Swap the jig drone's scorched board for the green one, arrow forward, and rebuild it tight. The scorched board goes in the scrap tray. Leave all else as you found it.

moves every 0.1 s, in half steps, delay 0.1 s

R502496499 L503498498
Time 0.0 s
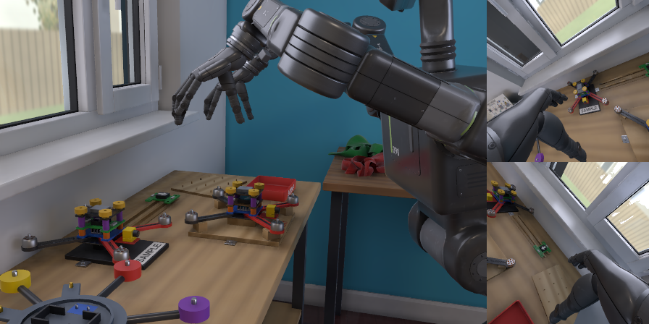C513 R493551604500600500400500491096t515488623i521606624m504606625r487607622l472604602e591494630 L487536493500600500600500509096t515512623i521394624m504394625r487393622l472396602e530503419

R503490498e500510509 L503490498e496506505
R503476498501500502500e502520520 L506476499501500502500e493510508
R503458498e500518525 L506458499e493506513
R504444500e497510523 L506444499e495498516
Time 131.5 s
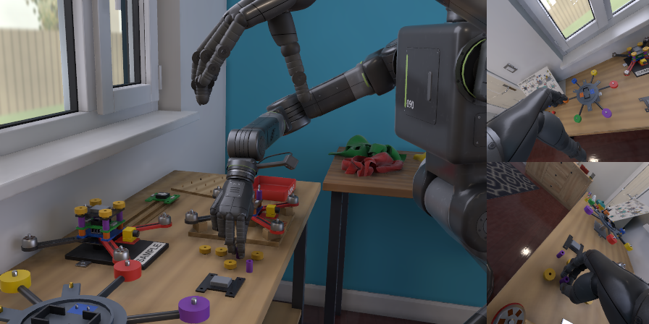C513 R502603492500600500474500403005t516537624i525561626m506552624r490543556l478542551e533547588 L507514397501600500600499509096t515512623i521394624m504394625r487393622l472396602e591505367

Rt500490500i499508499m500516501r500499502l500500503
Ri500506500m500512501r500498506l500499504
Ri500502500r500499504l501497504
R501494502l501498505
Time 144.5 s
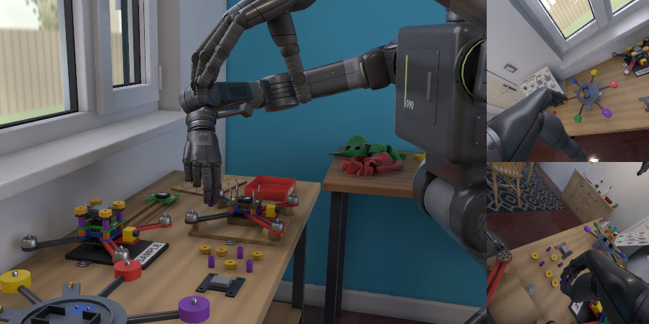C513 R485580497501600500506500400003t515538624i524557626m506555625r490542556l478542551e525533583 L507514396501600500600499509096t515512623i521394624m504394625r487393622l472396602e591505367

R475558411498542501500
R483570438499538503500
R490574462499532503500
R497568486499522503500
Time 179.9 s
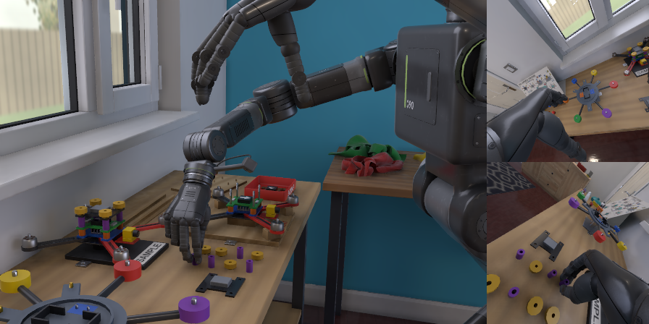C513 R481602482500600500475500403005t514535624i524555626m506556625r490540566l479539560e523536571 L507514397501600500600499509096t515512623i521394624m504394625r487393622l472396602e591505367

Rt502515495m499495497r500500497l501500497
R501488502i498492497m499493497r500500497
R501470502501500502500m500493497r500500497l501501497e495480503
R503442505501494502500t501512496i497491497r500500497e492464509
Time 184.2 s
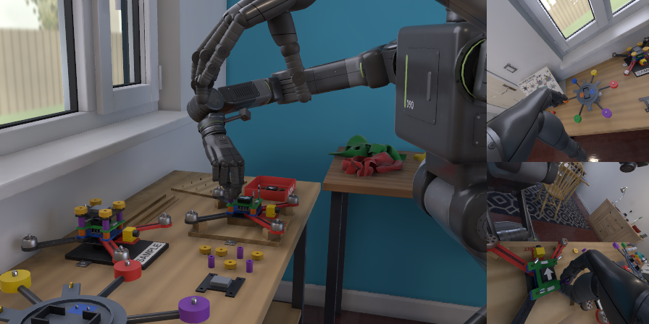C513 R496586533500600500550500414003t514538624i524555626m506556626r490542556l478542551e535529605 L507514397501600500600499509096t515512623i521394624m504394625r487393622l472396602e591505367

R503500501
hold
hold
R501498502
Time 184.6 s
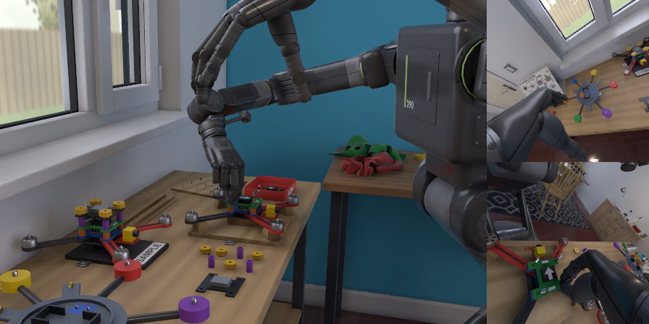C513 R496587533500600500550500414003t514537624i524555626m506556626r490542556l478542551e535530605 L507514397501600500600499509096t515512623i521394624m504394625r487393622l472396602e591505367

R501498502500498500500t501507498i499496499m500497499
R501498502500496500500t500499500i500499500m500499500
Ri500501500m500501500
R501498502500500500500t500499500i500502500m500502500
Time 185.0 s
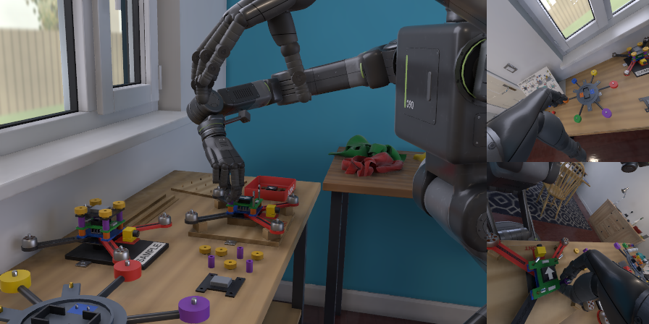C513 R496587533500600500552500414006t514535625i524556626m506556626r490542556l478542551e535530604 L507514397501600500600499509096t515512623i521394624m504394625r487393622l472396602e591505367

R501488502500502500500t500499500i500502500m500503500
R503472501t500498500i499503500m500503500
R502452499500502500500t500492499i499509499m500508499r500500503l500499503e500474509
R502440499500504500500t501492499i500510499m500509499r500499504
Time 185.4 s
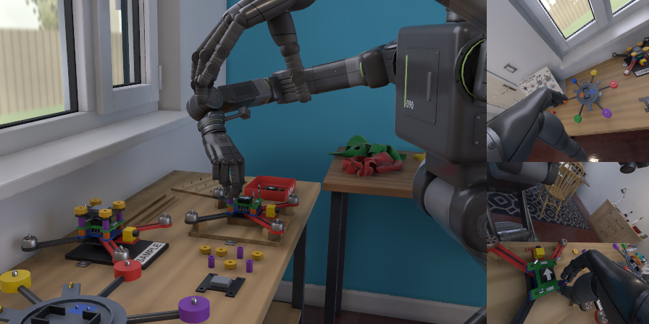C513 R496582533500600500551500414013t514532625i523561626m507561626r490542557l478542552e535527605 L507514397501600500600499509096t515512623i521394624m504394625r487393622l472396602e591505367

R498444485500510500500t501494500r500497504l501498505
R498462460500518500500i501503500r500499505l500499503
R493484426500528500500l500500503
R488504397500538500500r500500504l500500502
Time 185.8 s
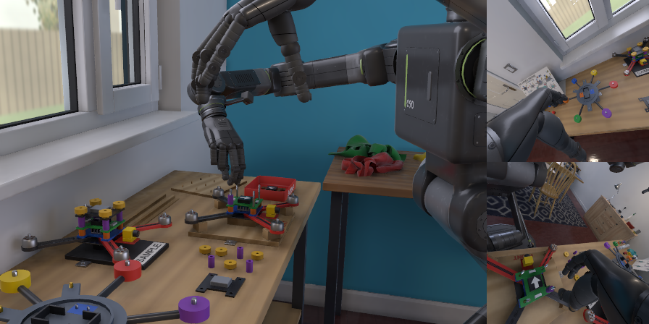C513 R495575525500600500541500409026t515526624i524568626m507568625r490541563l478540556e533524603 L507514397501600500600499509096t515512623i521394624m504394625r487393622l472396602e591505367

R484516378500544500500m500499500r500500502e464504440
R484522371500548500500i500499500r500500502l501500501e463502431
R484524371499548503500l501500501e465502426
R486528374499546503500e468506419
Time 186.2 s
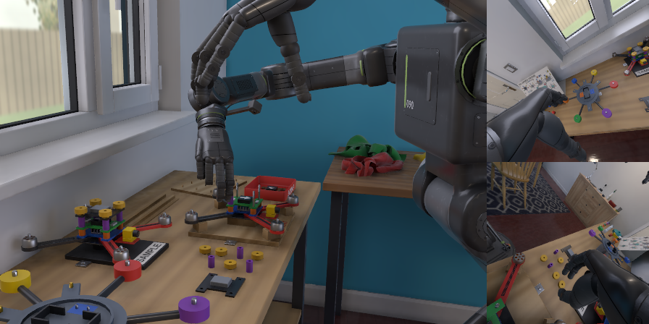C513 R492578503501600501514501401026t515526625i524567626m507567625r490540565l478540558e527525593 L507514396501600500600499509096t515512623i521394624m504394625r487393622l472396602e591505367

R489538391499542503500l500499501
R490548414498538501500
R493556442498532501500
R497556470498526501500
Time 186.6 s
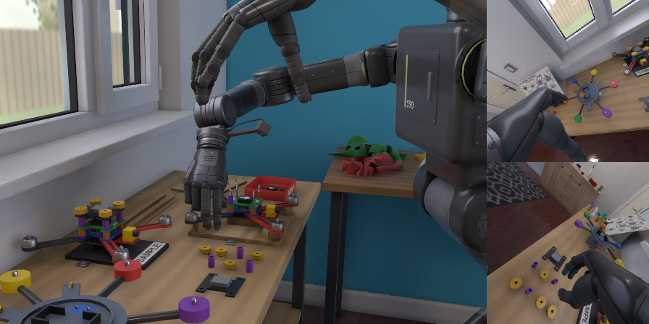C513 R490588481501600500484501401026t515526625i524567626m507567625r490541566l478539559e522529576 L507514396501600500600499509096t515512623i521394624m504394625r487393622l472396602e591505367

R500546488499518503500
R501532497499512503500
R500518500
R501508502
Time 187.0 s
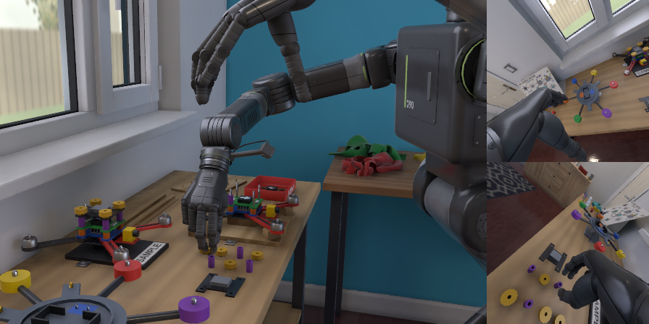C513 R489595480500600500475500403026t515526625i524567626m507567625r490541566l478539559e522532574 L507514397501600500600499509096t515512623i521394624m504394625r487393622l472396602e591505367

R501502502
hold
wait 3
R502504503t500501500i500499500
R502512503t500505499i499497499m500498499
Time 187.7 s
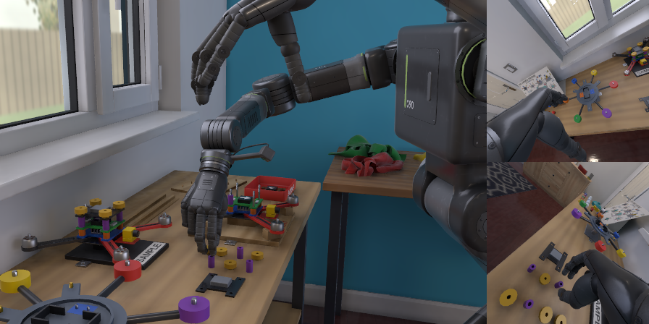C513 R489596480500600500475500403026t515526625i524567626m507567625r490541566l478539559e522532574 L507514397501600500600499509096t515512623i521394624m504394625r487393622l472396602e591505367

R501522502t500502500i500499500m500498500
R501526502t500504499i500498500m500498500e501506493
R501526502t500499500i500500501m500500501e501508493
R501518502
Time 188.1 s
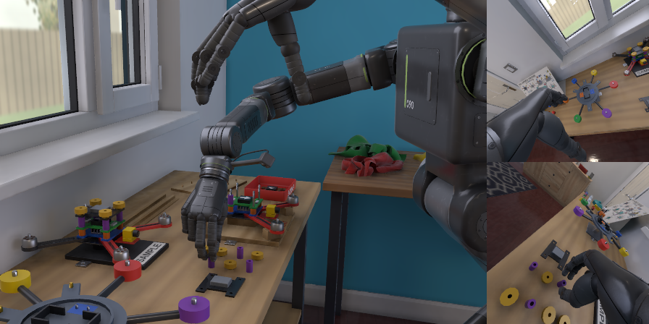C513 R489600480500600500475500403020t515530624i524565625m506565625r490541566l478539559e523534573 L507514397501600500600499509096t515512623i521394624m504394625r487393622l472396602e591505367

Ri500501500
hold
hold
hold
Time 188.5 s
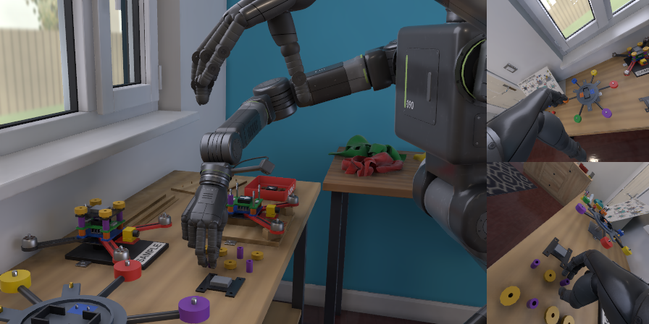C513 R489602480500600500475500403022t515529624i524566626m507566626r490541566l478539559e523535573 L507514397501600500600499509096t515512623i521394624m504394625r487393622l472396602e591505367

Rt500502501i500496500m500496500
Rt500504501i500494500m500494500
Rt500505500i500494500m500494500
Rt500506500i500494500m500494500
R501498502t500506500i500494500m500494500
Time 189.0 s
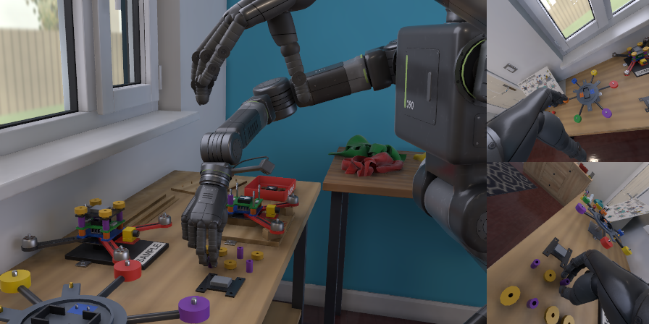C513 R489602480500600500475500403012t515533625i524560626m507559626r490541566l478539559e523535573 L507514397501600500600499509096t515512623i521394624m504394625r487393622l472396602e591505367

Rt500505500i500494500m500494500
Rt500501499i500493499m500499499
Rt500507498i499497499m499497498
Rt501513496i498497498m499495497r500500497l501500498
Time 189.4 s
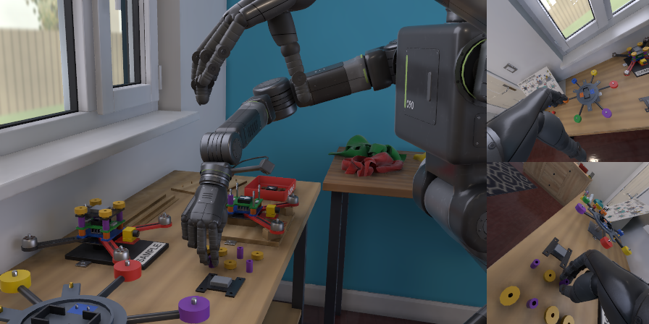C513 R489602480500600500475500403005t515535625i524554626m506556626r490541566l478539559e523535573 L507514397501600500600499509096t515512623i521394624m504394625r487393622l472396602e591505367

hold
R501496502t501510497i499496498r500500497l501501497
R501480502i499495498r500500497
R502458503l501500498
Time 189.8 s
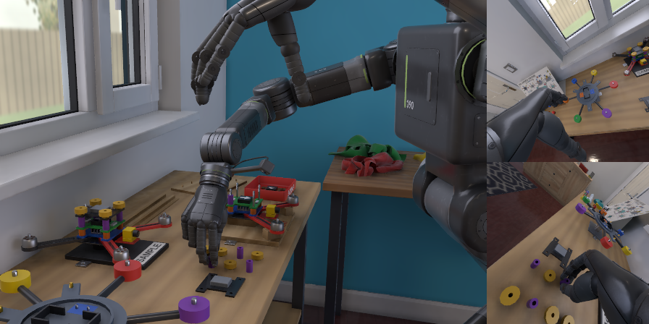C513 R489602480500600500475500403003t515537625i524555626m506556625r490540562l479540556e523535573 L507514397501600500600499509096t515512623i521394624m504394625r487393622l472396602e591505367

R503428510500492500500r500500497l500500498
R508410518500482500500
R518408545499472498500r500501497l500500498
R529424576499468498500
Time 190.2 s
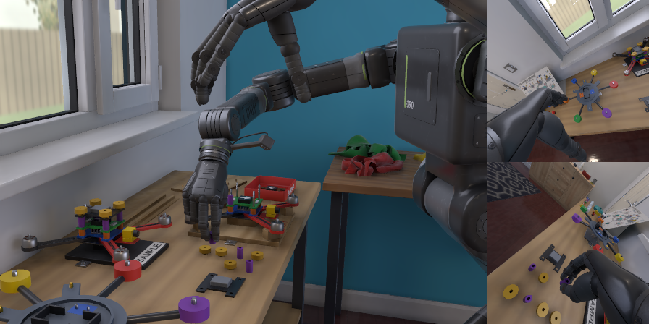C513 R490588482499600500483500402003t515537625i524555626m506556625r490540559l479540554e522530576 L507514396501600500600499509096t515512623i521394624m504394625r487393622l472396602e591505367

R539442606500462500500t501511496i499494498m500494497r500501498l500501498e526472591
R547460620500460500500t501512495e536480597
R550470628501458497500t501513495i499493497r499501498e545486596
R550474628501460497500l500501499e551492591
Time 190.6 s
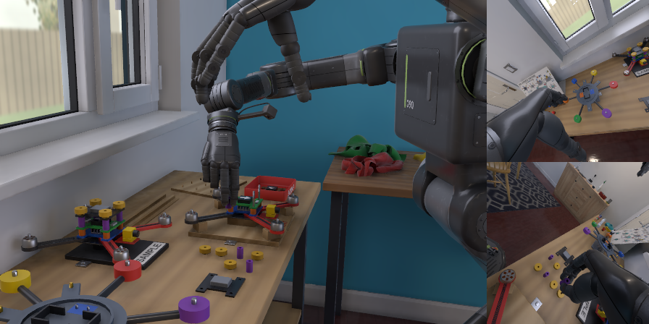C513 R499577505499600500512500401003t515537624i524555625m506555625r490542557l478541552e529524598 L507514397501600500600499509096t515512623i521394624m504394625r487393622l472396602e591505367

R549480626501460497500t501512496r500501499e553490582
R549488624502460499500i498494498m500493497
R544494611500464500500
R536498597499470498500
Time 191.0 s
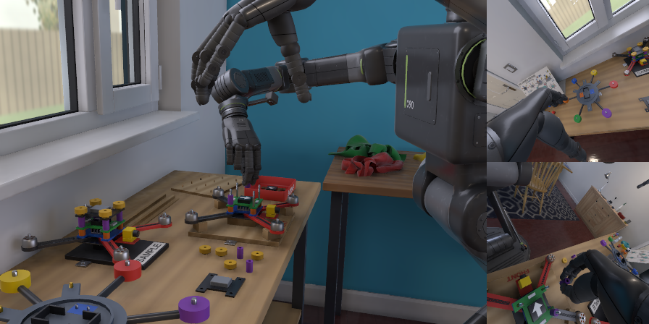C513 R508574529499600500537500407003t515537624i524555625m507556625r490542556l478542551e540522613 L507514397501600500600499509096t515512623i521394624m504394625r487393622l472396602e591505367

R531502579501476497500
R523504561502482499500
R514506538502488499500
R510508522502492499500
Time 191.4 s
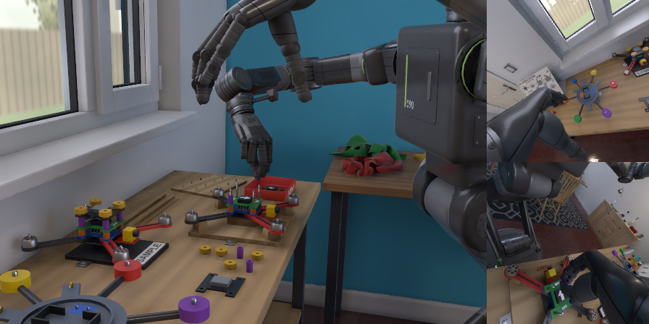C513 R513574541499600500548500412003t515537624i524555625m507556625r490542556l478542551e546522619 L507514397501600500600499509096t515512623i521394624m504394625r487393622l472396602e591505367

R505508509
R502506503
hold
hold
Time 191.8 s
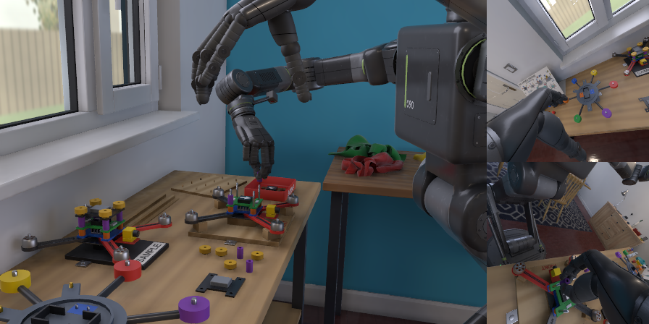C513 R513576542500600500551500414003t515537624i524555625m507556625r490542556l478542551e547522620 L507514397501600500600499509096t515512623i521394624m504394625r487393622l472396602e591505367

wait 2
R500502500
R500506500
R501510502
R501512502
R501512502
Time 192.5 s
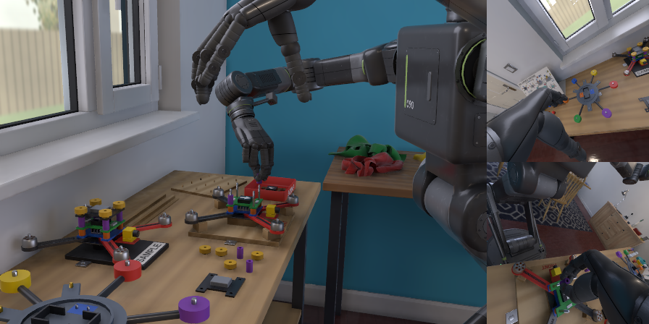C513 R513577542500600500551500414003t515537624i524555625m507556625r490542556l478542551e547523619 L507514397501600500600499509096t515512623i521394624m504394625r487393622l472396602e591505367

hold
hold
hold
R501504502
R501512502
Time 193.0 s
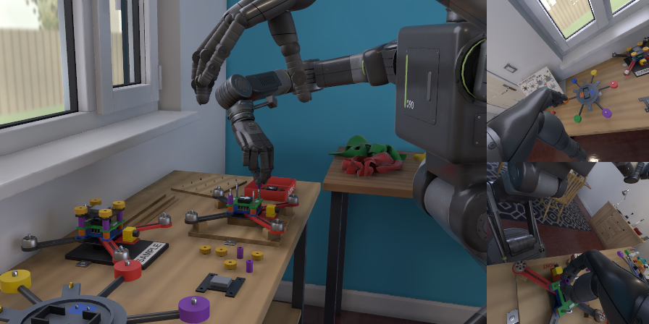C513 R513579542500600500551500414003t515537624i524555625m507556625r490542556l478542551e547524619 L507514397501600500600499509096t515512623i521394624m504394625r487393622l472396602e591505367

R501520502e499502498
R500524500e499504498
R500526500e499506498
R503526501
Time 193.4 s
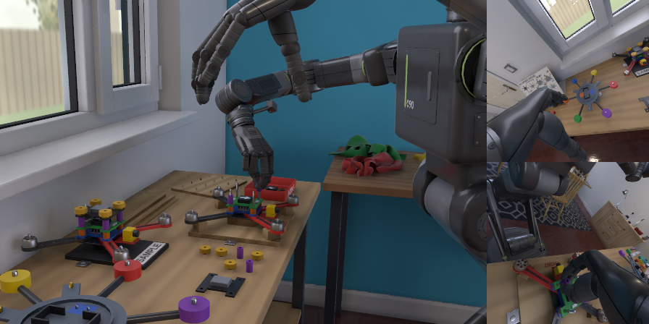C513 R513582542500600500551500414003t515537624i524555625m507555625r490542556l478542551e547524619 L507514397501600500600499509096t515512623i521394624m504394625r487393622l472396602e591505367

R503520501
R501512502
hold
hold
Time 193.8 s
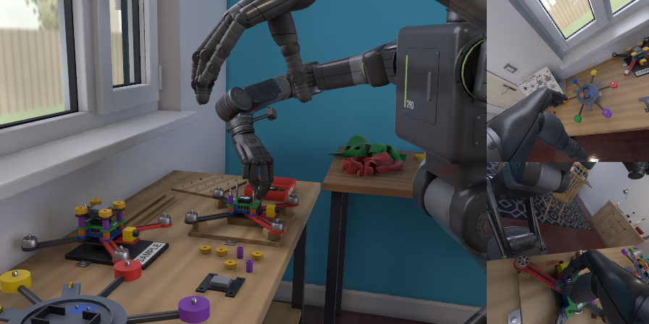C513 R513587542500600500551500414003t515537624i524555625m507555625r490542556l478542551e547526619 L507514397501600500600499509096t515512623i521394624m504394625r487393622l472396602e591505367

hold
R500498500498498501500t501506499i499496499m499496499
Rt500501500i500499500m500499500
Rt500499500i500501500m500501500
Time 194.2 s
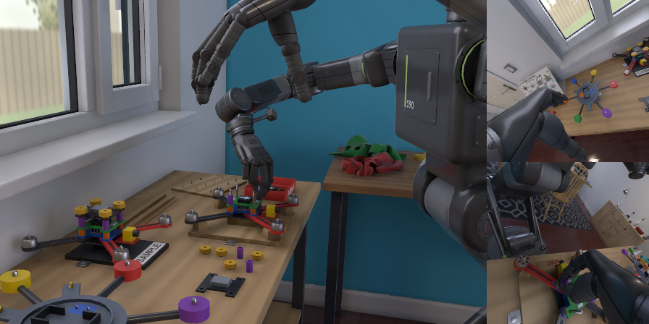C513 R513587542500600500551500414004t515536625i524555626m506556626r490542556l478542551e547526618 L507514397501600500600499509096t515512623i521394624m504394625r487393622l472396602e591505367

R501496502500502500500t500499499i500502499m500502499
R501480502t500498499i500503499m500503499
R501462502t500498500i500503500m500503500
R502446499500502500500t500492500i500509500m500509500r500500503l501498502
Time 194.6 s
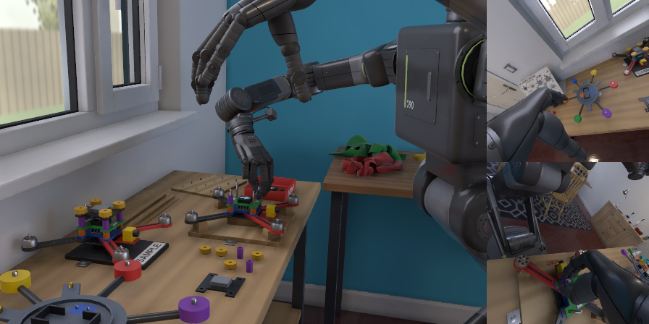C513 R513586542500600500551500414008t515535624i524557625m506558625r490542556l478542551e547526619 L507514397501600500600499509096t515512623i521394624m504394625r487393622l472396602e591505367

R502442495500506500500i500509500m500509500r500499504l501497503
R496452472500514500500m500506500r500498507l500499504
R489468444499522498500l500499503
R482486411499532498500r500500504e460498463
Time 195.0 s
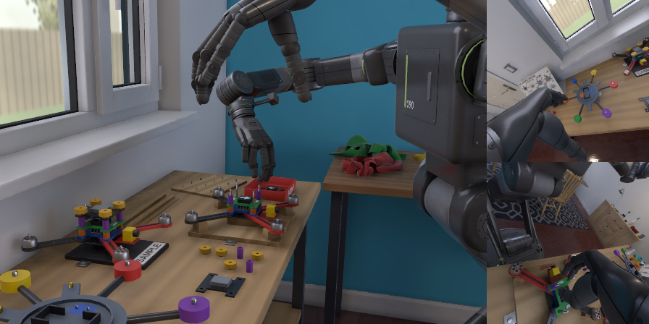C513 R512575539500600500545500411025t515527624i524567625m507567625r490541562l478539555e545523618 L507514397501600500600499509096t515512623i521394624m504394625r487393622l472396602e591505367

R476496389500540500500r500500502l500500502e447496447
R474510377501546502500r500500502l500500502
R474522372500548500500
R476532376498548501500r500500501l501500502
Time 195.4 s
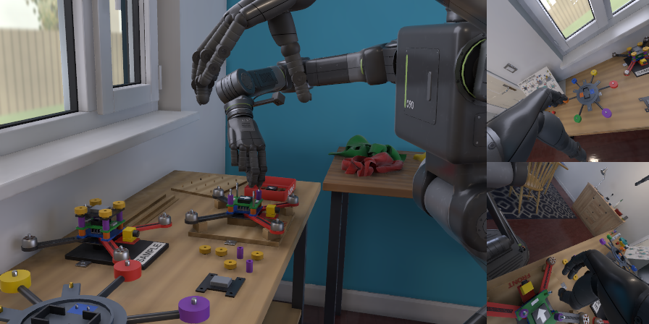C513 R507575517500600500519500402026t515527624i524567625m507567625r490540565l478539557e534523606 L507514397501600500600499509096t515512623i521394624m504394625r487393622l472396602e591505367

R478540384498546501500
R484554406499542503500l500500502
R487560432499536503500l500500501
R494560462498528501500e492526465
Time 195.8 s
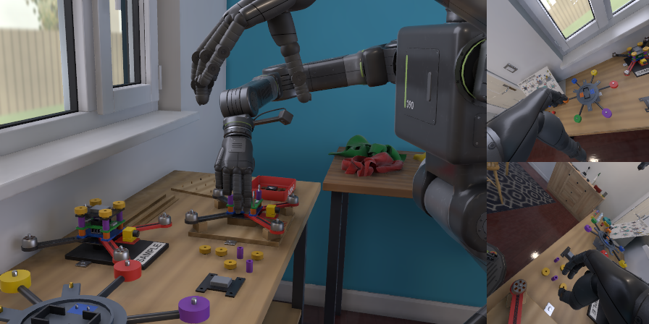C513 R503584495501600500489501401026t515527624i524568625m507567625r490541566l479539559e527528592 L507514396501600500600499509096t515512623i521394624m504394625r487393622l472396602e591505367

R496554481498522501500
R499540494498514501500
R500526500
R501512502501502502500
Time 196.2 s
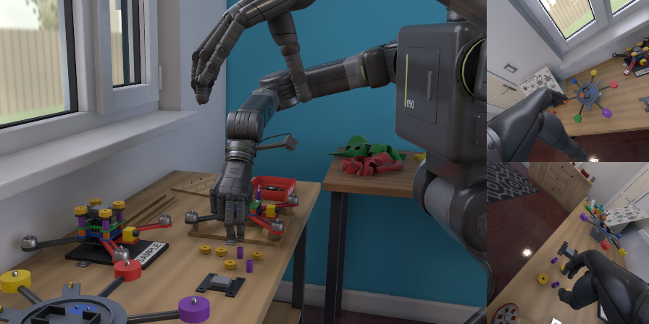C513 R502594491501600500476500403026t515527624i524567625m507567625r490541566l479539560e527532589 L507514397501600500600499509096t515512623i521394624m504394625r487393622l472396602e591505367

R503504501501502502500
R503500501
hold
hold
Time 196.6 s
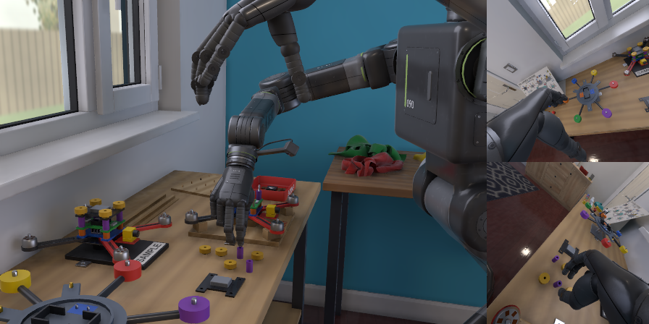C513 R502595491500600500475500403026t515527624i524567625m507567625r490541566l479539560e527533589 L507514396501600500600499509096t515512623i521394624m504394625r487393622l472396602e591505367

R504504502i499500500m500499500
R505512502t500504499i499498500m500497499r500500499l500500499
R507522501t500501500i500499500m500498500r499500500l501500500
R507528501t500501500m500499500l501500500
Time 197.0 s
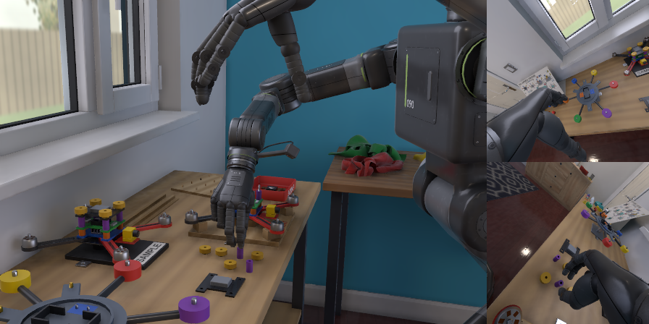C513 R503597491500600500474500403022t515528624i523567625m507565625r490541565l479539559e528533589 L507514396501600500600499509096t515512623i521394624m504394625r487393622l472396602e591505367

R505526502t500505499i500498499m500497499r500500499l500500499
R504520502t500499500i500501500m500499500r500500501l500500501
R501508502t500503500i500498500m500498500r500500499l500500499
Rt500498501i500501501m500502501r500500501l500500501
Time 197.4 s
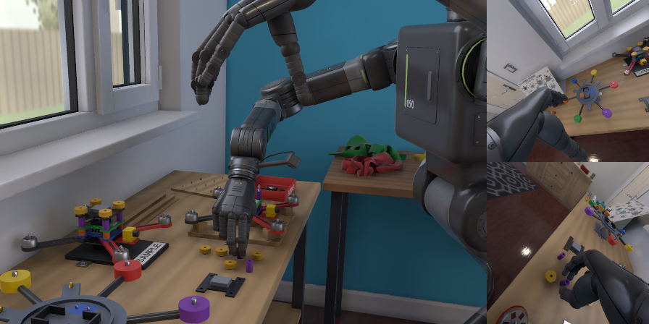C513 R503602491500600500475500403020t515530623i524566625m507563625r490540566l479539559e528536588 L507514397501600500600499509096t515512623i521394624m504394625r487393622l472396602e591505367

Rt500501500m499500500
Rt500498500i500500501m500502500
Rt500498501i500499500
Rt500503501i500494500m500496501
Ri500494499m500496500
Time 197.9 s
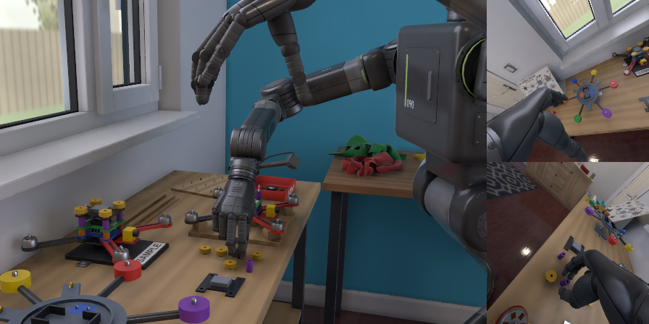C513 R503602491500600500475500403020t515529625i524564626m506564625r490540566l478539560e528536588 L507514397501600500600499509096t515512623i521394624m504394625r487393622l472396602e591505367

Rt500506500i500494500m500495500
Rt500505500i500495500m500494500
Rt500505500i500495500m500495500
Rt500505500i500494500m500494500
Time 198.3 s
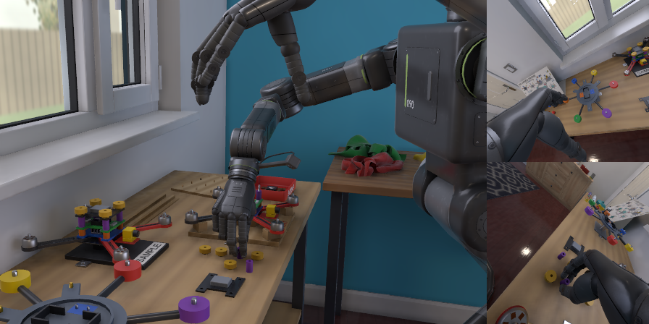C513 R503602491500600500475500403007t515535625i524557626m506557626r490540566l478539560e528536588 L507514397501600500600499509096t515512623i521394624m504394625r487393622l472396602e591505367

Rt500501500i500494500m500499500
Rt500505498i499498499m500498498
Rt500510496i499498498m500496497r500500498l500500498
Rt501514495i498497498m500494497r500500497l501500497
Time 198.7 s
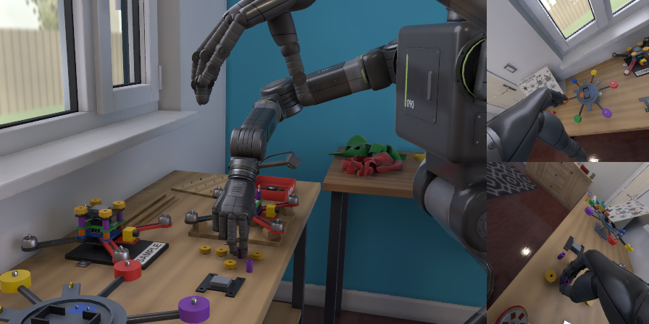C513 R503602491500600500475500403004t515536625i524555626m506556625r490540566l478539559e528536588 L507514397501600500600499509096t515512623i521394624m504394625r487393622l472396602e591505367

R501488502t501510497i499496498m499495498r500500497
R501470502i499495498r500500497l501501497
R501444506498506501500r500500497
R504418511500520500500m500495498r500500497l501501498e497462523
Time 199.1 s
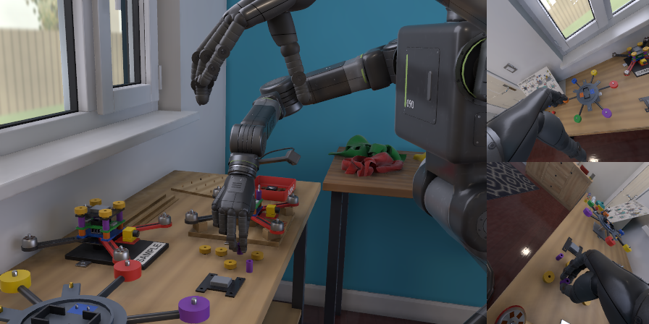C513 R503597491500600500473500404003t515537624i524555625m506556625r490540562l479540556e528534589 L507514396501600500600499509096t515512623i521394624m504394625r487393622l472396602e591505367

R507406533500536500500r500500497l500500498e504458539
R512410562500548500500e520462560
R517428591499556498500t501511496i498495498m500494497r500501497l500500498e538472580
R521444610499558498500t501512496i498494498l500501498
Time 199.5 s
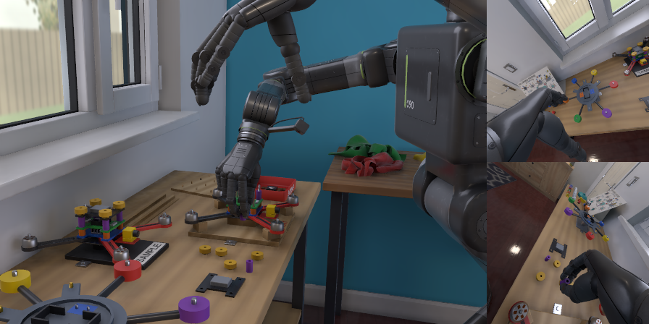C513 R505580502500600500446499416003t515537624i524555625m506556625r490540558l479540553e532527601 L507514396501600501600499509096t515512623i521394624m504394625r487393622l472396602e591505367

R520462613500556500500t501513496m500493497
R520474604500550500500r500501499l500501499
R516486585502540499500i499493497l500501499
R513496571501532497500r499501499
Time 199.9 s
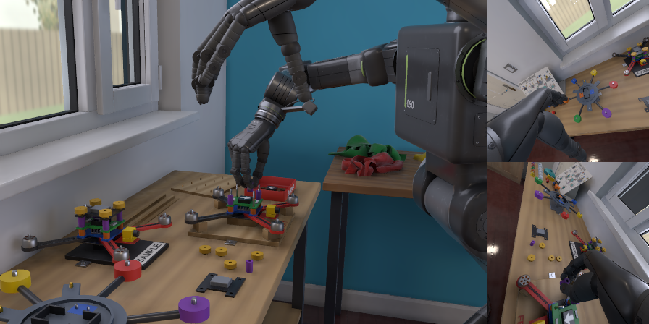C513 R508574520499600499423499437003t516538624i523556625m506556625r490542557l478541552e541525613 L507514397501600500600499509096t515512623i521394624m504394625r487393622l472396602e591505367

R510504550501522497500
R505508529502514499500
R502508512500508500500
R501506506
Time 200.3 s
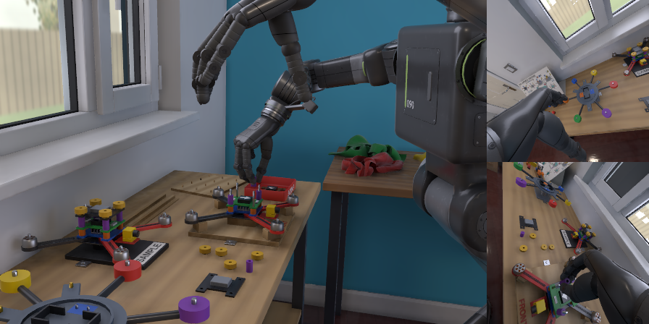C513 R510575529500600499414500449003t515537624i524555625m507556625r490542556l478542551e548524620 L507514397501600500600499509096t515512623i521394624m504394625r487393622l472396602e591505367

R501504502500500500500
hold
hold
hold
